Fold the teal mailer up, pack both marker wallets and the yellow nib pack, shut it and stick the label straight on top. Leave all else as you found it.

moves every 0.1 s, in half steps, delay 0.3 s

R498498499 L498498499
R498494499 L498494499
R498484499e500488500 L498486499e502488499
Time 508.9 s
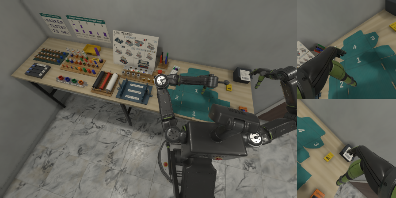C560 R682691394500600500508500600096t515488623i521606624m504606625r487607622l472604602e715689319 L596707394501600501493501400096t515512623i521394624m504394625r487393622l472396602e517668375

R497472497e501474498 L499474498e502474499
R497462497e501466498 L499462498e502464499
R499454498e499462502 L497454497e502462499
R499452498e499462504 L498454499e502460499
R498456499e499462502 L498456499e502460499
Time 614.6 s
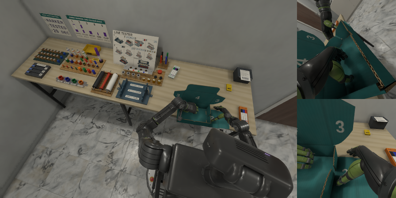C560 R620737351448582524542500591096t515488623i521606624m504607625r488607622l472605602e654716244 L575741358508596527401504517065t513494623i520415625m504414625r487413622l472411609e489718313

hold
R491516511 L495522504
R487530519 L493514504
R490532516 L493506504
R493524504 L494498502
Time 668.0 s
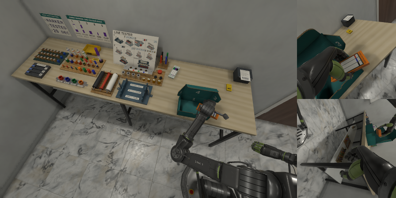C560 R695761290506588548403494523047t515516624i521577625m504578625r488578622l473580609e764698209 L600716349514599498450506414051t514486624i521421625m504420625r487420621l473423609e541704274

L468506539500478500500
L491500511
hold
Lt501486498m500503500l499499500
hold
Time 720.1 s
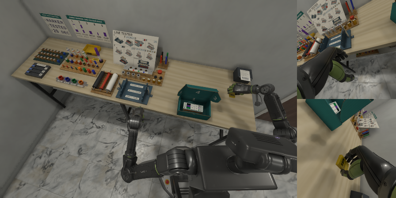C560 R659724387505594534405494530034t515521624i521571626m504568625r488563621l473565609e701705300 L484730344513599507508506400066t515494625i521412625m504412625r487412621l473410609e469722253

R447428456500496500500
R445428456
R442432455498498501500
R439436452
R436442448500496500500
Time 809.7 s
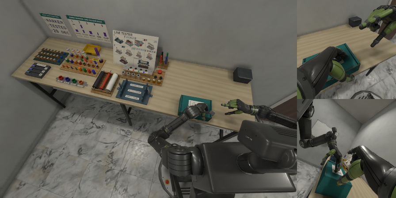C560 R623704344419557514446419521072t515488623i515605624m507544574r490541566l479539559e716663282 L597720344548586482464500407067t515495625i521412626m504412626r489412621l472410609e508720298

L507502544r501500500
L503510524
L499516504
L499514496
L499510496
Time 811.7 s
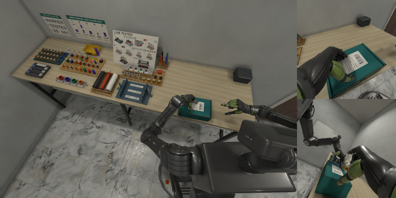C560 R624704344419557515446419521072t515488623i515605624m507544574r490541566l479539559e716663282 L578720361548585482464500407067t515495625i521412626m504412626r489412621l472410609e496714300

L487494450
L485500446r501501500
L487504452
L494512473
L497518490
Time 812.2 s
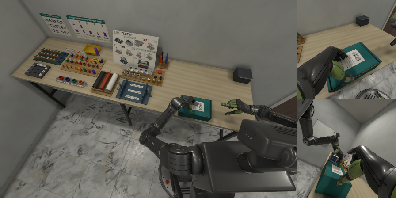C560 R624705344419557514446419521072t515488623i515605624m507544574r490541566l479539559e716663282 L576719355548585480464499407067t515495625i521412626m504411626r486411622l472410609e494715297

L499514498
Lr499499500
hold
Lr498499501
Lr497499501
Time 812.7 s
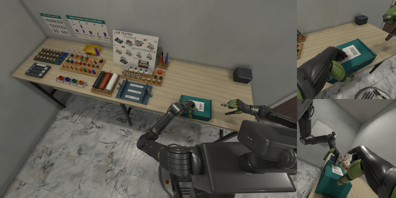C560 R623704344419557514446419521072t515488623i515605624m507544574r490541566l479539559e716663282 L575720349548586482464501407067t515495625i521412626m504411626r489412621l472410609e491716291

hold
Lr497498501
Lr497498502
Lr497498502
R499498498 Lr496498502
L499512498
hold
Lr496497500
hold
L498498499t500514500i500486500m500487500r496482499l500490496
L491470499t501518498i500482498m500482500r495475498l499485493
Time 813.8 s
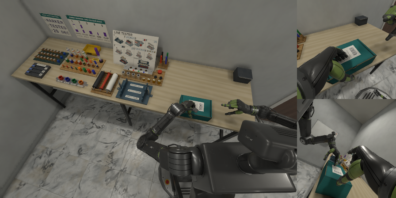C560 R624704343419557515446419521072t515488623i515605624m507544574r490541566l479539559e716663281 L575720349548586483464502407067t515495625i521412626m504411626r488412622l472410609e491716291

L473446502r497476497
L446436500r502494499
L422438497r504504501
L410438498r503507502
L408440499r502504501l500499499e445460485
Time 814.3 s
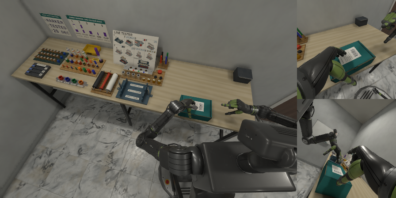C560 R624704344419557514446419521072t515488623i515605624m507544574r490541566l479539559e716663281 L571713349548586481464499407096t515511623i521395624m504394626r483386620l472397603e489713294

L410440498e450460482
L430454498
L466478500
hold
hold
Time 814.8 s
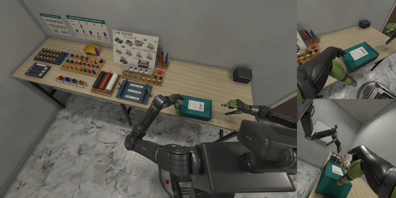C560 R623704344419557514446419521072t515488623i515605624m507544574r490541566l479539559e716663281 L547696349548585481464499407096t516512623i521394624m504394626r488393621l472399604e474702291

L501498498
hold
hold
hold
hold
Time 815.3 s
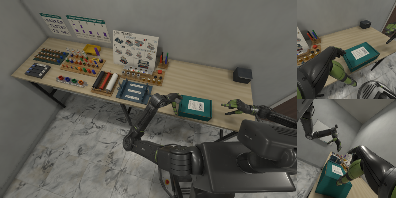C560 R624704344419557514446419521072t515488623i515605624m507544574r490541566l479539559e716663281 L545695349548585480464499407096t516512623i521394624m504394626r488393621l472399604e472700290

hold
hold
hold
hold
hold
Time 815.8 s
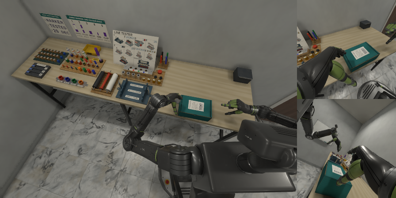C560 R624704344419557514446419521072t515488623i515605624m507544574r490541566l479539559e716663281 L545695349548585480464499407096t516512623i521394624m504394626r488393621l472399604e472700290

hold
hold
hold
hold
hold
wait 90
done
